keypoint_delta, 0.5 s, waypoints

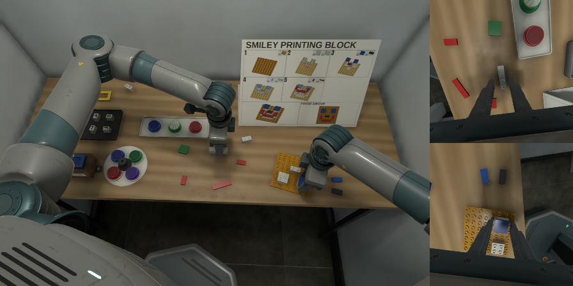R 259 841 305, 0 100 0, -31 0 -95, 41. L -4 829 428, 0 100 0, 8 0 100, 34. Base. Camera 878, -2 88 47, 100 3 0

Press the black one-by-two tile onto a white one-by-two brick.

R520470496497501495501501503 L500500500 B500500500
